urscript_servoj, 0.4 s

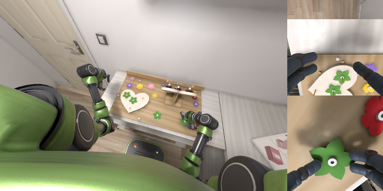R joints 15 -15 123 35 -87 122, 397 -242 33, 0 0 -100, -67 -74 0, 44, tips 0 -31 129, 12 30 131, -12 31 131. L joints 36 11 119 25 -97 150, 475 448 171, 0 0 -100, 100 -9 0, 61, tips 0 40 139, 12 -39 140, -12 -39 140. Torso joints 621. Base. Camera 97 19 811, 49 14 -86, 28 -96 0
servoj([0.2664, -0.2635, 2.1382, 0.6080, -1.5169, 2.1225]) # right
rq_move(165) # right
set_thumb([0.000, -0.031, 0.129]) # right
set_index([0.012, 0.030, 0.131]) # right
set_middle([-0.012, 0.031, 0.131]) # right
servoj([0.6253, 0.2002, 2.0726, 0.4389, -1.6911, 2.6134]) # left
rq_move(131) # left
set_thumb([0.000, 0.040, 0.139]) # left
set_index([0.012, -0.039, 0.140]) # left
set_middle([-0.012, -0.039, 0.140]) # left
set_torso([0.621])
set_base([0.000, 0.000, 0.0000])

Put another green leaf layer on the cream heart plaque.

servoj([-0.0832, -0.2202, 2.1614, 0.5212, -1.4562, 2.3354]) # right
rq_move(171) # right
set_thumb([0.000, -0.029, 0.128]) # right
set_index([0.012, 0.029, 0.130]) # right
set_middle([-0.012, 0.029, 0.130]) # right
set_base([0.000, 0.000, 0.0002])
